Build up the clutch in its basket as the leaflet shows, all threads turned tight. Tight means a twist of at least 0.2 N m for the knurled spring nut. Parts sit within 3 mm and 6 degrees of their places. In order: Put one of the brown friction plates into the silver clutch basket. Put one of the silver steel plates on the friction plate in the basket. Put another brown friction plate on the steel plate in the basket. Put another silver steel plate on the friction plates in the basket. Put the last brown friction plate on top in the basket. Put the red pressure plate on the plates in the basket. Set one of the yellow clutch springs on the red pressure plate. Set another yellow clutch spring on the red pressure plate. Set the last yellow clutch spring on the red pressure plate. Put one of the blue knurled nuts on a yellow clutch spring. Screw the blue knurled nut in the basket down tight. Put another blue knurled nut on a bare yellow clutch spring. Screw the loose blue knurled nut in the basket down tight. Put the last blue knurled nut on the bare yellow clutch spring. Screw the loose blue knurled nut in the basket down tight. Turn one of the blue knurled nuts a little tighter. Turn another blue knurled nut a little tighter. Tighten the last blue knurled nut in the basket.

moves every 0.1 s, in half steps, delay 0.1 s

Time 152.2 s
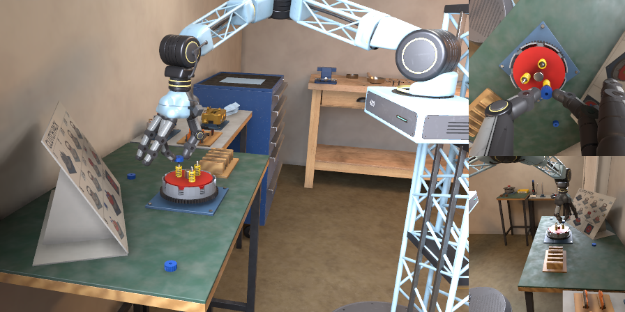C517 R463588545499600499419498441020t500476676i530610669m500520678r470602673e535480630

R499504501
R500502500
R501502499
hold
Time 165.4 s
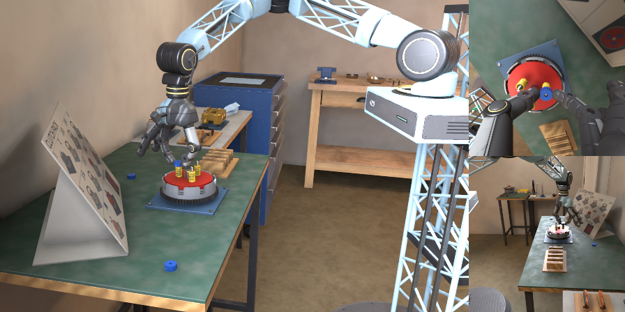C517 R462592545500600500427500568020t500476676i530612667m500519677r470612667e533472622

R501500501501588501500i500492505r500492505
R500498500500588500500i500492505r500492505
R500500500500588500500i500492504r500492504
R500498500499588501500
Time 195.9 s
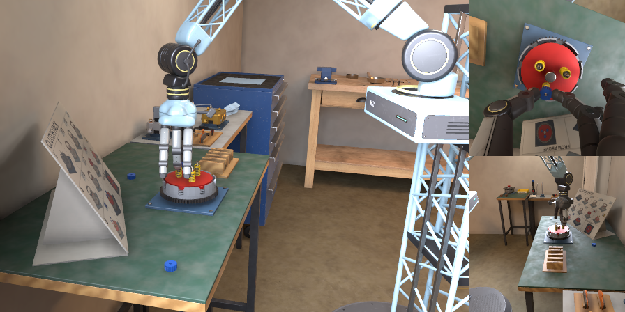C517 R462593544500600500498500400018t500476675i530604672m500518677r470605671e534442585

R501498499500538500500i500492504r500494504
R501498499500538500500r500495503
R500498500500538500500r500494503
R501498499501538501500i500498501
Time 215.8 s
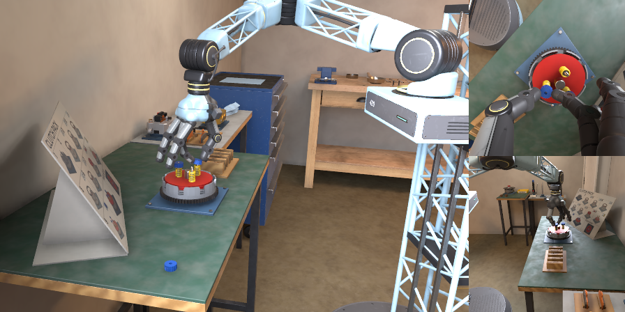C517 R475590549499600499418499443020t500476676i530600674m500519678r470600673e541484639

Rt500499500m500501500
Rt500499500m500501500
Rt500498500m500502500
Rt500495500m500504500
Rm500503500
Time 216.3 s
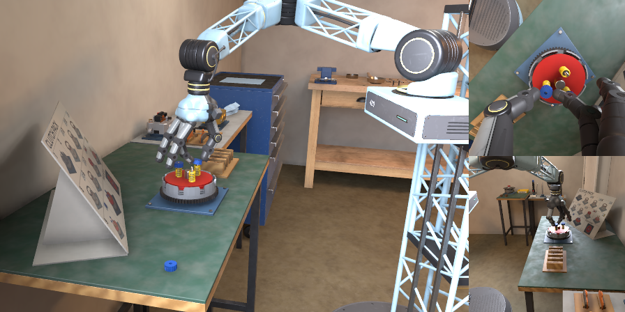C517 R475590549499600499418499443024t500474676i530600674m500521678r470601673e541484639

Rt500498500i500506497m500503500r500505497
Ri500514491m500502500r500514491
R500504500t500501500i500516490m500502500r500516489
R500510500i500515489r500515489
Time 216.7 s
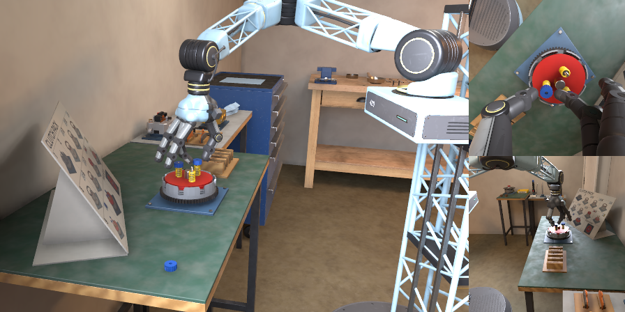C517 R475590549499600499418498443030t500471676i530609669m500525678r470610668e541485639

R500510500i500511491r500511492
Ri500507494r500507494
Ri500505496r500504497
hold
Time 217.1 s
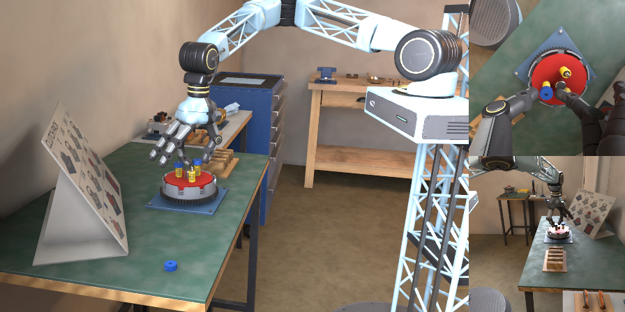C517 R475592549499600499418498443030t500472676i530623658m500526678r470623659e541485639

Rt500501500
R501500499500508500500t500504500m500496500r500502498
R500500500501520499500t500505500
R500500500501544499500t500505500m500496500
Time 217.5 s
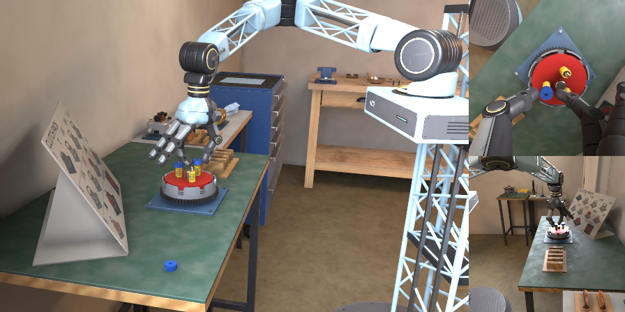C517 R475592549499600499416499446027t500474676i530625657m500524678r470624658e540485639

R500500500501568499500t500502499m500498499r500501499
R500500500500584500500t500504498i500496504m500494498r500499500
R499500499499588501500t500508497i500493506m500489496r500495504
R500498500499588501500i500493506m500489496r500493506e501484493
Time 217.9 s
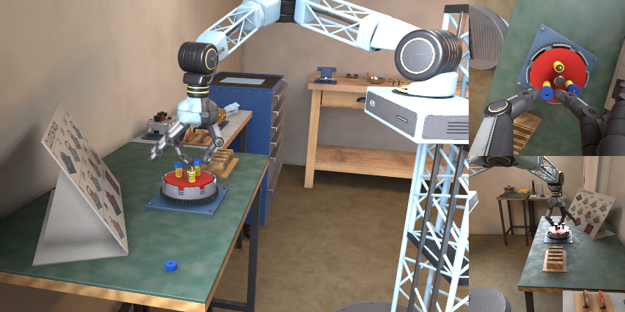C517 R475592549500600500400500493022t500476675i530623658m500521677r470620661e540480636

R500498500500588500500t500509498i500492506m500490497r500494505
R500500500500588500500i500492506r500495504
R500498500499588501500i500492506m500490497r500495503
R501498501499588501500t500509497i500492505
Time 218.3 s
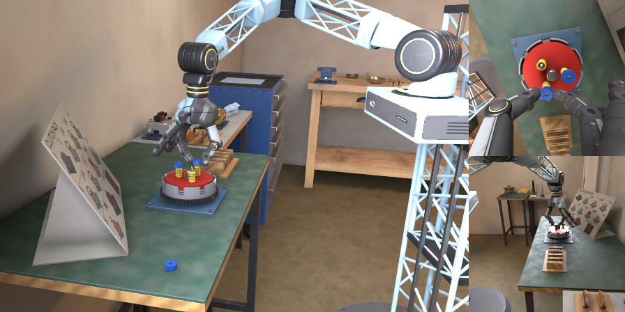C517 R475592549500600500415500553020t500476676i530613666m500520677r470611668e540476634

R499500501499588501500i500492505r500497502
R499498501500588500500t500508497i500493504m500489496r500494503
R500498500500588500500i500492504e501478487
R501500501500588500500
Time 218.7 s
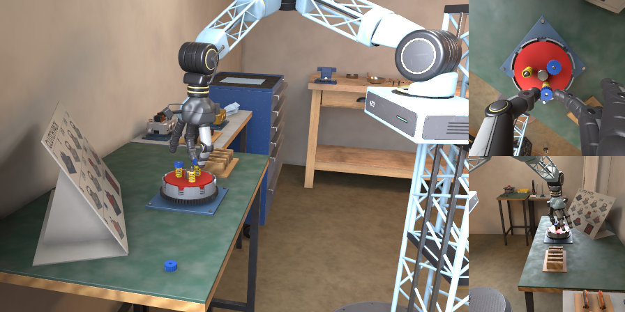C517 R475592549500600500464500593020t500477676i530604672m500520677r470605672e540471631

R501500501499588501500i500494503r500495503
R501498501499588501500i500494503r500494503
R500498500500588500500
R500500500500588500500
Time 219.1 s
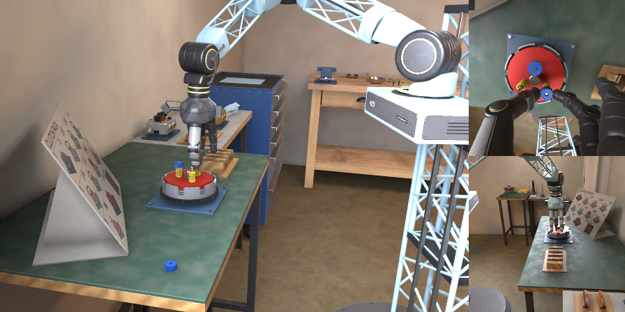C517 R476592549499600500526500597020t500476676i530596676m500520677r470598675e540465627

R500498500500588500500i500499500r500497501
R501498501500588500500
R501498501500590500500e500472479
R501498501500592500500
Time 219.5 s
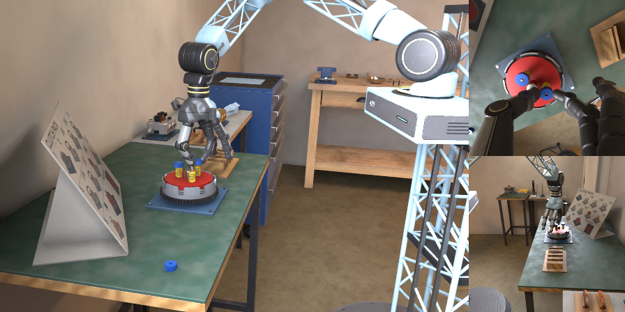C517 R476592549500600500578500562020t500476676i530594676m500520677r470595676e540458622

R501498501500592500500
R500498500500590500500
R500498500500590500500
R500498500500592500500
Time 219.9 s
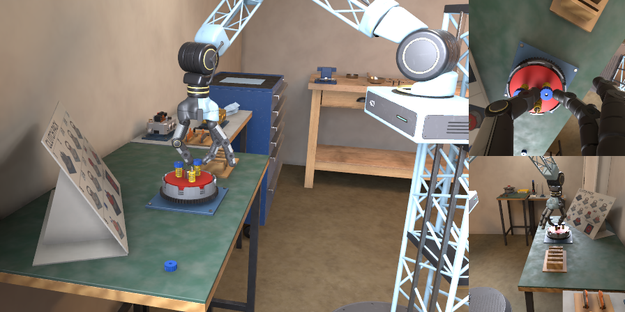C517 R475592549500600500600500501020t500476676i530594676m500520677r470594676e540452616

R501498499500594500500
R501498499501596501500
R501498501501596501500
R500498500500594500500
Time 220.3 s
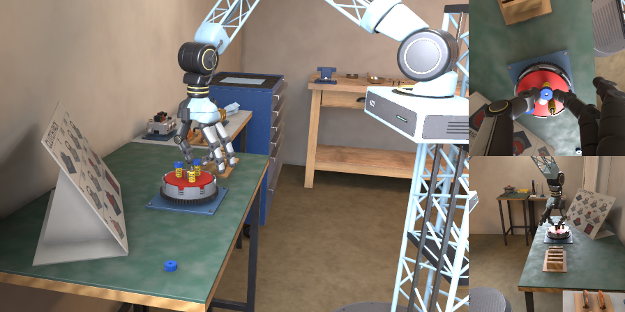C517 R475592549500600500579500438020t500476676i530595676m500520677r470594676e540445606

R500498500499596501500
R500498500499598501500e502474459
R501498499500598500500
R500498500500600500500
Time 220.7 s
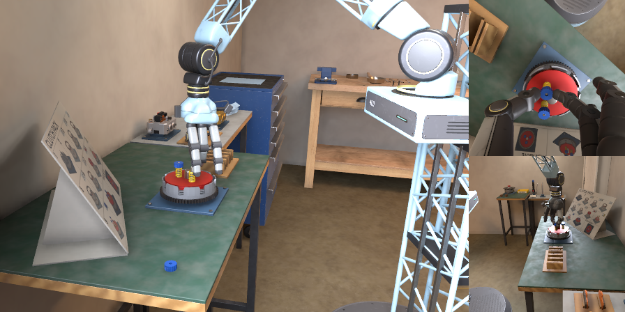C517 R475592549499600500520500402020t500477676i530595676m500520677r470594676e540439598

R500498500500602500500
R501498499500604500500
R500498500500604500500
R500498500500578500500
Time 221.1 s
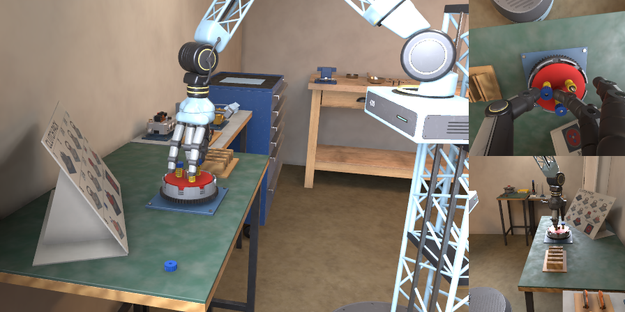C517 R475592549500600500449500414020t500477676i530595676m500520677r470594676e540434587

R500496500500536500500
R500498500500508500500
hold
Rt500505498m500494498
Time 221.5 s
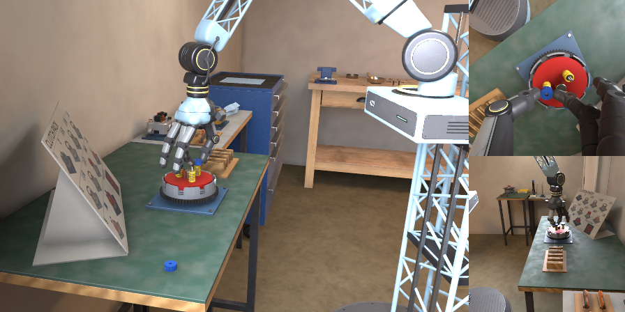C517 R475592549500600500429500430020t500477676i530595676m500520677r470594676e540433584

R500498500500492500500t500503499m500497499
R500498500500480500500t500501500m500499500
R501498499500454500500t500499500m500501500
R501498499500424500500
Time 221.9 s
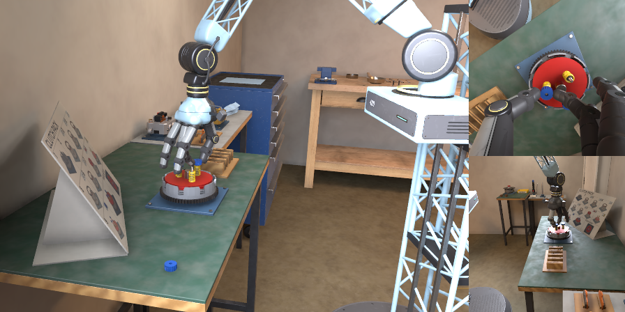C517 R475592549500600500436500423022t500476676i530595676m500521678r470594676e540434586

R500500500500404500500t500499500m500501500
R500500500500398500500m500501500
R500500500501400499500t500499500e499528555
R501500499500402500500t500499499
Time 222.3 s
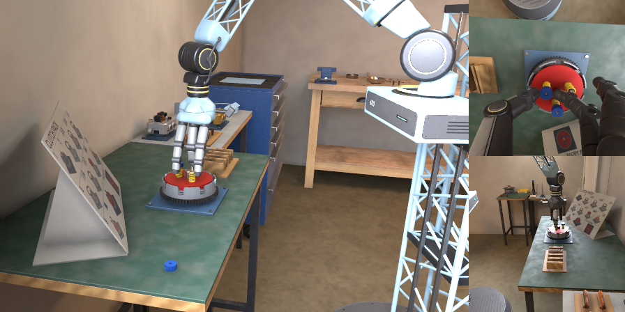C517 R475592549500600500498500400025t500474676i530595676m500522678r470594676e540439597

R500500500500402500500
R501500501500402500500
R501500501500404500500i500507497m500501500r500507497
R501502501500404500500i500514493r500514493
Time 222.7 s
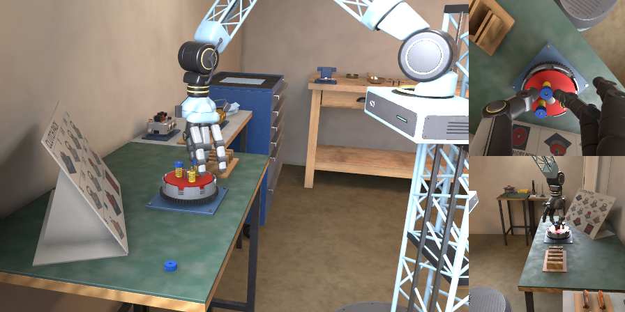C517 R475592549500600500564500423026t500473675i530595676m500523678r470595676e540445607

R500502500500406500500i500516491m500502500r500517490
R500500500500408500500i500516490r500516490
R500500500500410500500i500515489r500515489e499536540
R501500501501410499500t500499500i500512491r500511491
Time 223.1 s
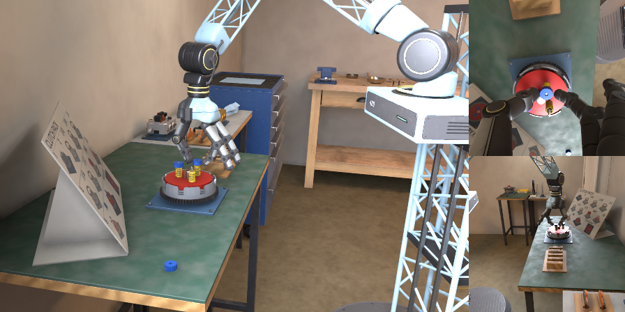C517 R475592549500600500598500480028t500473675i530614666m500524678r470614665e540451615

R499500501500410500500t500499501i500508494r500508494
R500500500500408500500
R500500500500408500500i500501499
R500500500500410500500i500501499r500501499
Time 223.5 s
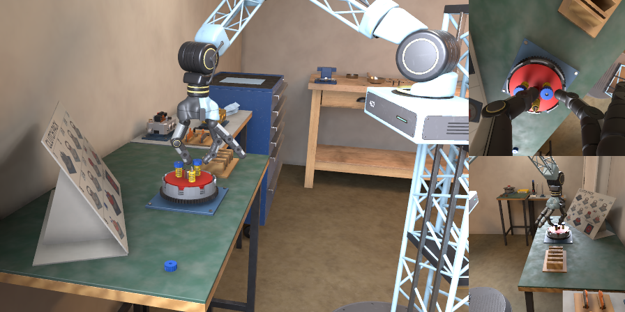C517 R476592549500600500590500544029t500472676i530623658m500525678r470624658e540458622

R500500500500412500500i500502498
R500500500500412500500i500503497e499534528
R500500500500412500500
R499502501500412500500
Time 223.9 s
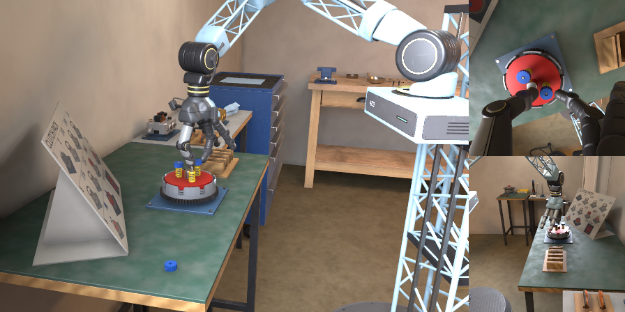C517 R475592549500600500545500589029t500472676i530622659m500525678r470625657e540465628

R500500500500412500500
R500500500500412500500
R499500499501412501500e498530517
R499502499503412500500
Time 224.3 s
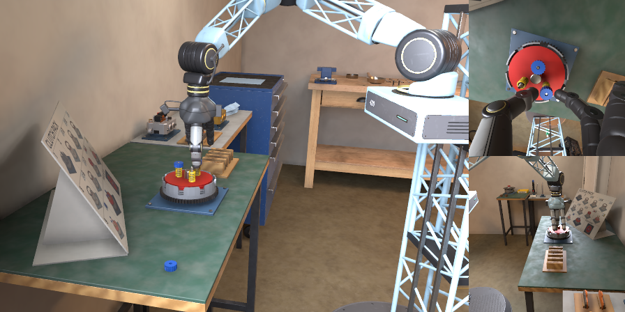C517 R475592549500600500484500599029t500472676i530622659m500525678r470625657e540471632

R499500499501412499500
R500500500500414500500
R500500500500414500500e502530518
R500498500500412500500
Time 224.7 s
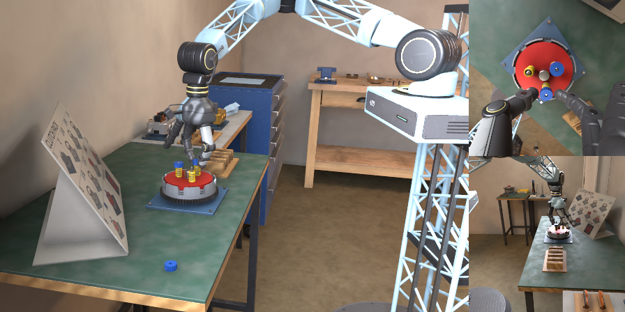C517 R475592549499600500429500570029t500472676i530622659m500525678r470625657e540476635

R499500499501412499500
R500500497501412499500
R501500499500412500500
R500500500500412500500
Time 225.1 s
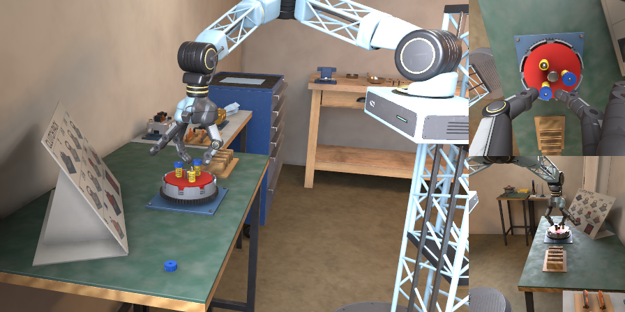C517 R475592549500600500401500514029t500472676i530622659m500525678r470625657e540481637

R500500500501414499500e499524510
R501500499501416499500
R501502499500426500500
R500500500500456500500
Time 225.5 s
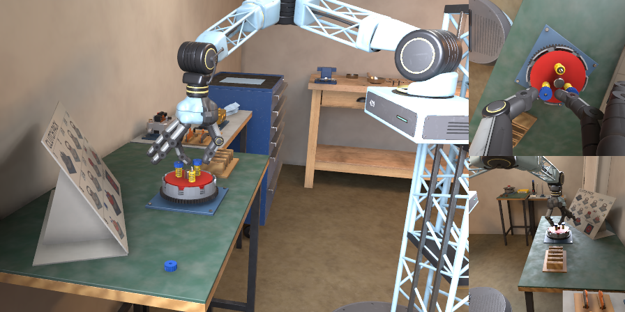C517 R475592549500600500411500454029t500472676i530622659m500525678r470625657e540485638

R500498500500484500500
hold
R500500500
R500500500500504500500t500503500i500503498m500498501
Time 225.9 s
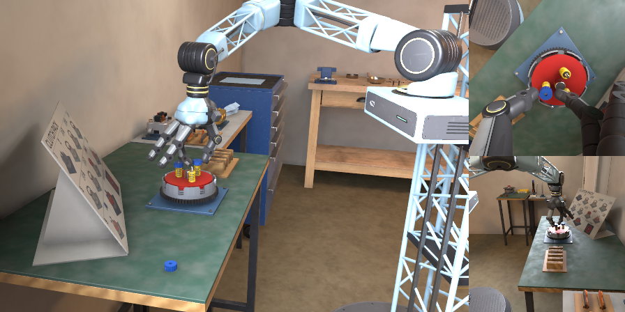C517 R475592549500600500418500443029t500472676i530622659m500525678r470625657e540485639

R499500499500514500500t500506500m500496501
R500500500500532500500m500496500
R500500500500556500500t500503499i500499500m500497499r500499501
R500500500500576500500t500505498i500494505m500494497r500493506e500488494
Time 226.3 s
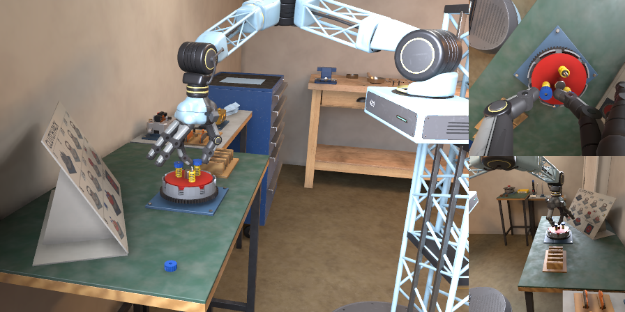C517 R475592549500600500410500456024t500475677i530624657m500521678r470625657e540484638

R500500500500584500500t500507497i500492506m500490496
R500500500499586501500t500508497i500492506r500492506
R500498500499588501500t500510497i500492506m500489496r500492506
R500498500500588500500i500492505r500492506
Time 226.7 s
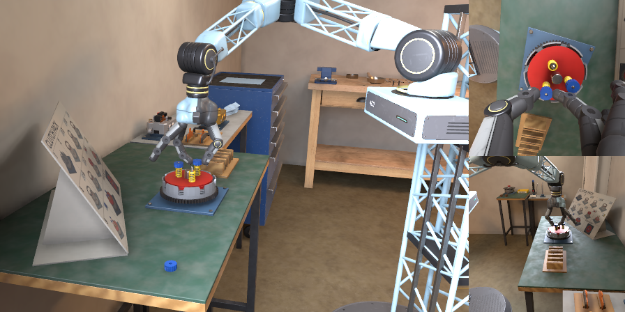C517 R475592549500600500401500515021t500476676i530616664m500519677r470617663e540480636

R500500500500588500500i500492505r500492505e498482490
R499498499499588501500i500492505r500492505
R500498500499588501500i500493504r500492505
R500500500500588500500i500493504r500492505
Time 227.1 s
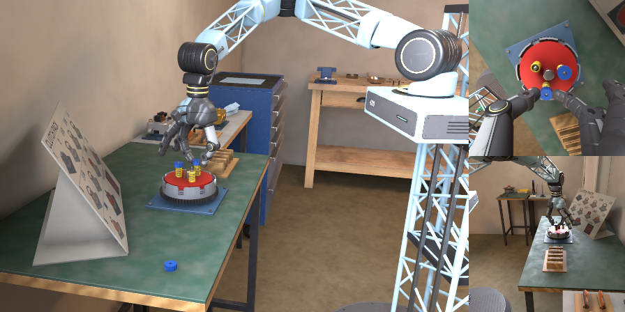C517 R475592549500600500429500571020t500476676i530606670m500520677r470607670e540475634

R500500500500588500500i500493504r500492505
R500498500500588500500
R500498500499588501500t500508497i500494503m500488496
R499500499499588501500e501476484
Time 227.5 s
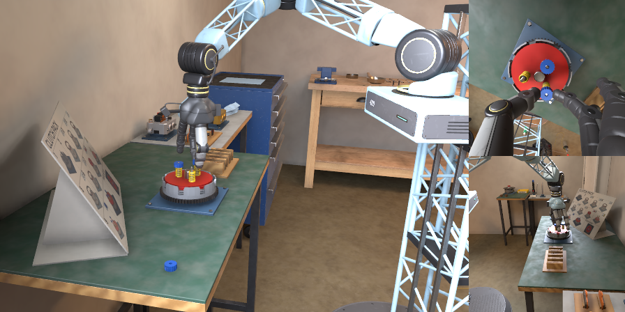C517 R475592549500600500485500599020t500477676i530599674m500520677r470598675e540469630

R500500500500588500500
R500498500500588500500
R501498499500588500500
R501500499500588500500
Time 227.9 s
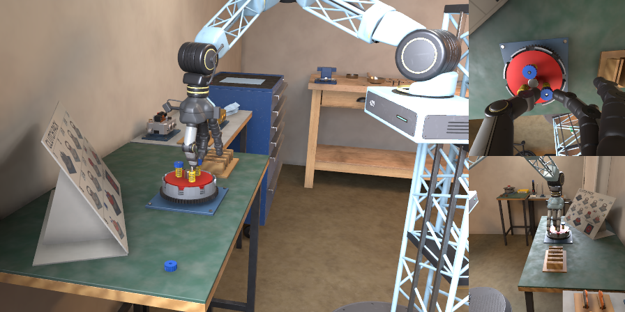C517 R475592549500600500547500588020t500477676i530595676m500520677r470598676e540463626

R500500500500588500500e500474479
R500498497499590501500
R501498499499592501500
R501500499500592500500
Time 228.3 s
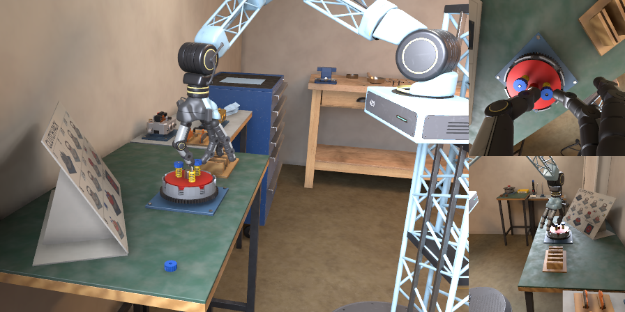C517 R475592549500600500591500543020t500477675i530595676m500520677r470598676e540457621

R500498497500590500500
R500498497500590500500
R500498497500592500500
R500500497500592500500e499472465
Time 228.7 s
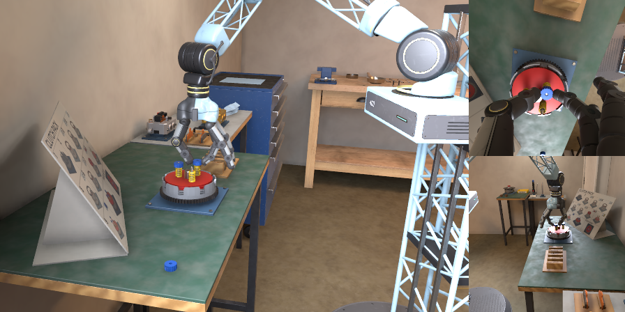C517 R475592549500600500598500478020t500476676i530595676m500520677r470598676e540450614

R500500497500592500500
R499498499500594500500
R500498497501594501500
R500498497501596501500
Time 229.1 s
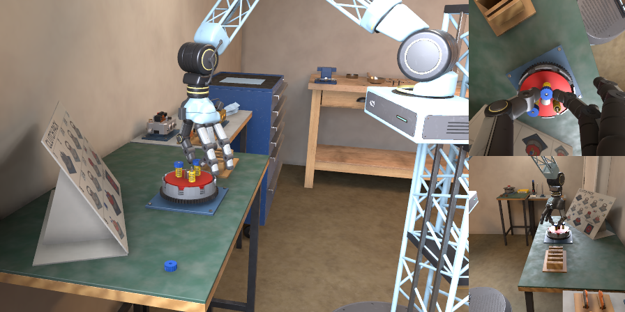C517 R475592549500600500563500422020t500476676i530595676m500520677r470598676e540444605

R499500499499598501500
R499500499499598501500
R499498499500598500500
R499498499500600500500
